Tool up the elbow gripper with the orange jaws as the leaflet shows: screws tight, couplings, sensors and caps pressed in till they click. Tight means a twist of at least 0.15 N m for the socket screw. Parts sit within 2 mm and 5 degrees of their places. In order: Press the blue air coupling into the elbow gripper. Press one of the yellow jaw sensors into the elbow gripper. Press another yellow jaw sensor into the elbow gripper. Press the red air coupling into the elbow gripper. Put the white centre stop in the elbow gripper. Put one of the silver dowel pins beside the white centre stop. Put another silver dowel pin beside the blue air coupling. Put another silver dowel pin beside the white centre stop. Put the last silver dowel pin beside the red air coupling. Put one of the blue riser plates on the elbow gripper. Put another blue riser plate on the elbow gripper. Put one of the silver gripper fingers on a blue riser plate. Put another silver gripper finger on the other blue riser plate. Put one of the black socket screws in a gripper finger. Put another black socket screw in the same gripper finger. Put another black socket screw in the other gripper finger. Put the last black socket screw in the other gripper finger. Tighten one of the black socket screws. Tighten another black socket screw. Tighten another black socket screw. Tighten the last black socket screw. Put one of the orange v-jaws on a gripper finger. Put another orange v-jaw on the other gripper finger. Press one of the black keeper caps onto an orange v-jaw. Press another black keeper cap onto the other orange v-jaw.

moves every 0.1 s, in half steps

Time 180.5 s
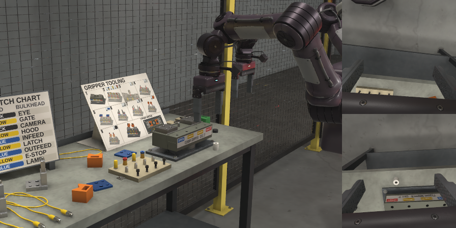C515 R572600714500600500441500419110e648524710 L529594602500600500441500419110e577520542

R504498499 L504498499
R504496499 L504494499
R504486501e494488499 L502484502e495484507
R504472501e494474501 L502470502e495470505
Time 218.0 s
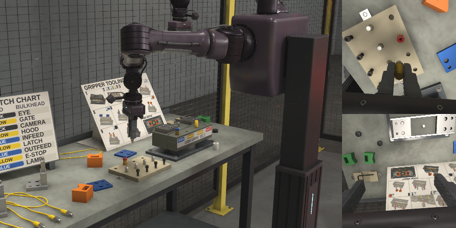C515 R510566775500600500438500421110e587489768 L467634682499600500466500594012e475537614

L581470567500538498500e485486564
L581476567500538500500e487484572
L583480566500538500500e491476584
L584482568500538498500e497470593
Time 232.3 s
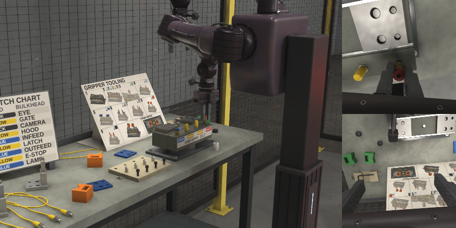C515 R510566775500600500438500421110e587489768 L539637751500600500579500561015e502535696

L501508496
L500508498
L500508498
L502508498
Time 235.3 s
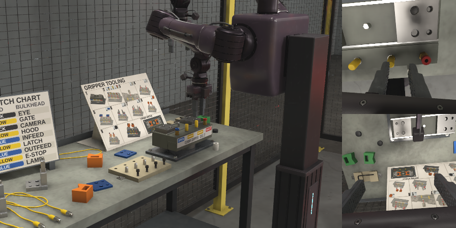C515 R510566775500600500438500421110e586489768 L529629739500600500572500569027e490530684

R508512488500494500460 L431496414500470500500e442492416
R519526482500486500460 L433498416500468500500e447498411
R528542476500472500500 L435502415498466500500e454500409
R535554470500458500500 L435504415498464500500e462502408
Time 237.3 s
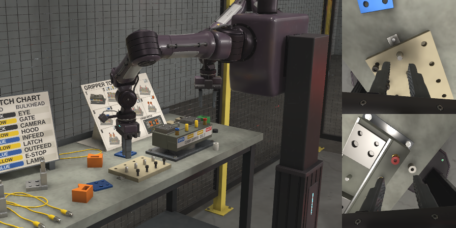C515 R541623745501600500600499508044e586509784 L461648659500600500463500593027e481541598

R532562475500430502500e474552514 L501514496e498514502
R530566475500432500500e474562514
R526568478500436500500e481584518
R525568481498442500500e492592520 L502498502
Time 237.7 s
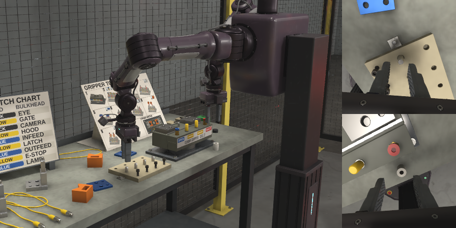C515 R547638740501600501582499557044e581523788 L461650658500600500462500593027e482543598

R519564484498452502500e495576513
R514556489500464502500e498564509
R511542494500480500500e496550503
R505530497500490500500e496524499
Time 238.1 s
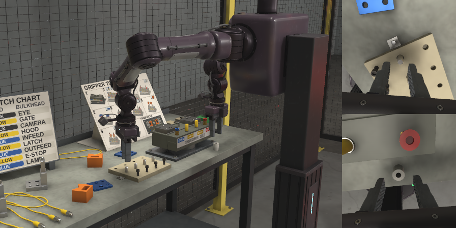C515 R550650737500600500563500577044e580538790 L461650659500600500462500593027e481543598

R504516499
hold
hold
R502500500
hold
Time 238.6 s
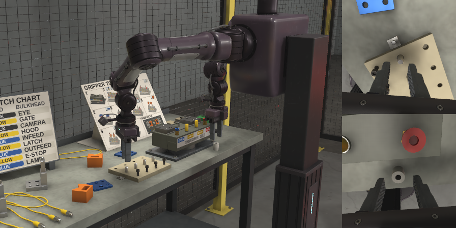C515 R550653737500600500562500579044e579539789 L461650659500600500462500593027e482543598

hold
L504498501
R504498499 L505498503
hold
hold
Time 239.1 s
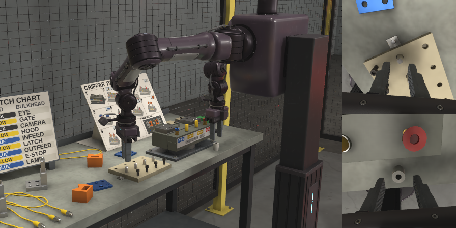C515 R550653737500600500562500579044e579539789 L461650659500600500462500593027e481543598

hold
R504514499
R504528497e500532502
R504536497e507548503
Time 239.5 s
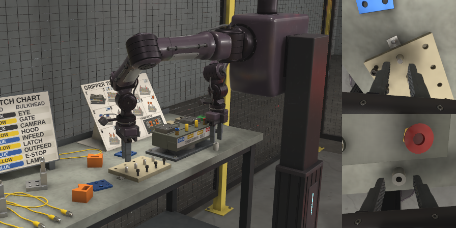C515 R550656737500600500562500579044e579543789 L461650659500600500462500593027e481543598

R504540501
R504534501
R502522500
R502510500
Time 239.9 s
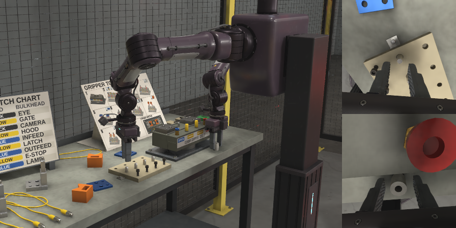C515 R550663737500600500562500579044e579549789 L461650659500600500462500593027e481543598

hold
hold
R504500499500500502460
R502500500500500502460
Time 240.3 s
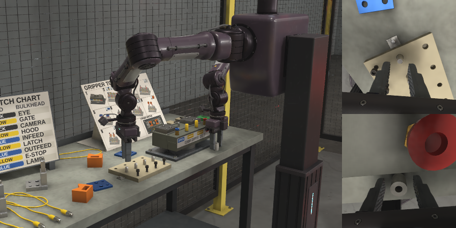C515 R550664737500600500562500579044e579549789 L461650659500600500462500593027e481543598

R502500500500500500460
hold
R502498502500500500463
hold
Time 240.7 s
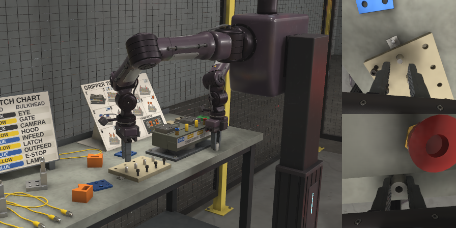C515 R550664737500600500562500579023e579549789 L461650659500600500462500593027e481543598

hold
R504500499
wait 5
R502480500
R500460500
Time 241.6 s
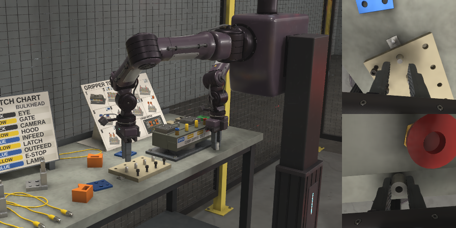C515 R550663737500600500562500579022e580549789 L461650659500600500462500593027e481543598

R498438502
R492420502
R478406505
R464400505e502434498
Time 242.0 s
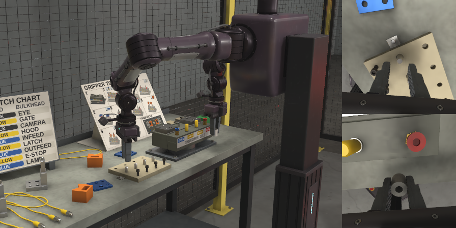C515 R547645737499600500562500579022e582539791 L461650659500600500462500593027e481543598

R446406507e492438489
R426420509e480452482
R411440513e466466472
R402458512
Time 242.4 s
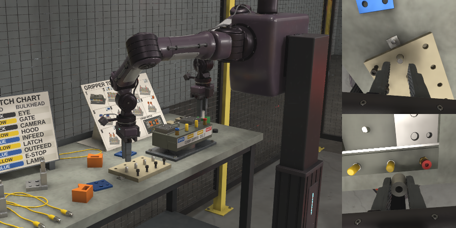C515 R531628739500600500562500579022e578527787 L461650659500600500462500593027e481543598

R406478511
R420496511
R442520508
R462536506
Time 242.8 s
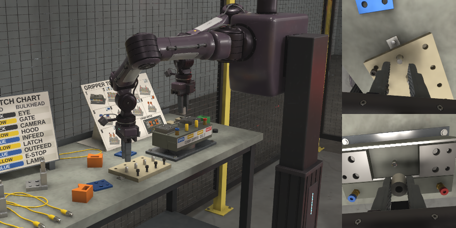C515 R513627741501600500562500579022e569528781 L461650659500600500462500593027e481543598

R480538504
R495530503
R502516502
hold
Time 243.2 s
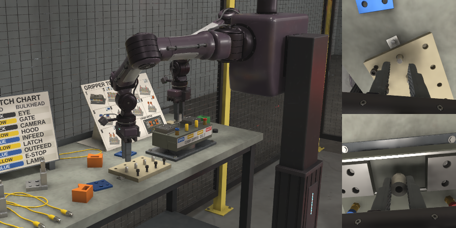C515 R510633742500600500562500579022e566532779 L461650659500600500462500593027e481543598

hold
hold
hold
R504500499
R504506499
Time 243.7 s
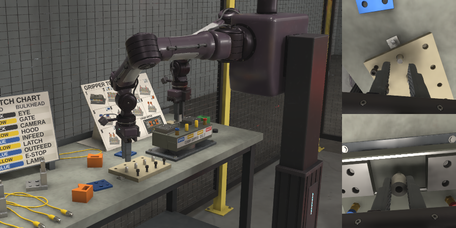C515 R510634742500600500562500579022e566532779 L461650659500600500462500593027e481543598

R504510499
R504510499
R502508502
R502508502
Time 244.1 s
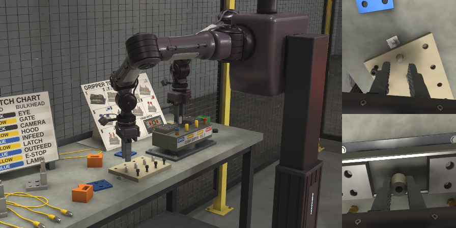C515 R510636742500600500562500579022e565533779 L461650659500600500462500593027e481543598

R504510499
R502510500
R502510502
R504510501
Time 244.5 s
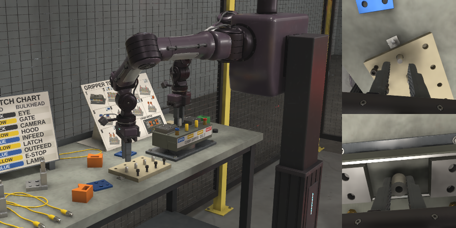C515 R510639742500600500562500579022e565535779 L461650659500600500462500593027e481543598

R504510499
R502508500
R502506500
hold
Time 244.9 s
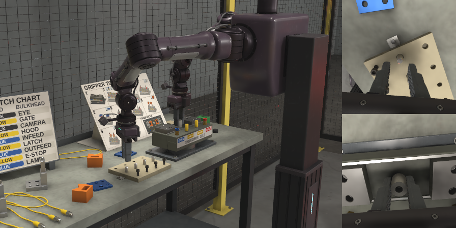C515 R510640742500600500562500579022e565536778 L461650659500600500462500593027e481543598

hold
L502514502
L503530504
L502538502500502500500
